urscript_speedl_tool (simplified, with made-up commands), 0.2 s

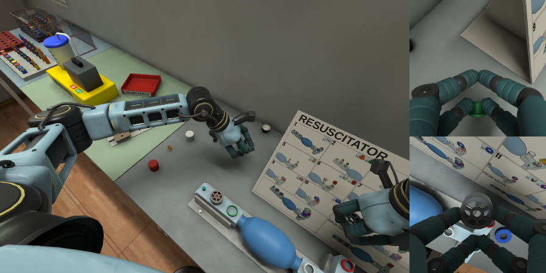R 298 419 106, -1 100 0, 99 1 -16, 28, tips 18 -23 130, 19 22 130, -19 5 130, -19 -5 131. L 126 495 362, 61 79 -2, -5 1 -100, 0, tips 19 7 130, 19 -7 130, -19 -12 131, -19 11 132. Base. Camera 585, 0 77 64, 100 0 0

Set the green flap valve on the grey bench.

right: speedl(in_tool([0.000, -0.002, -0.001, 0.00, 0.00, 0.00]), a=5)
right: rq_move(225)
right: set_thumb([0.000, 0.000, 0.000])
right: set_index([-0.005, -0.001, 0.000])
right: set_middle([0.000, 0.000, 0.000])
right: set_ring([0.000, 0.000, 0.000])
left: speedl(in_tool([-0.019, 0.001, 0.051, 0.08, 0.86, -0.08]), a=5)
left: rq_move(255)
left: set_thumb([0.000, 0.000, 0.000])
left: set_index([0.000, 0.000, 0.000])
left: set_middle([0.000, 0.000, 0.000])
left: set_ring([0.000, 0.000, 0.000])
set_base([0.000, 0.000, 0.00])
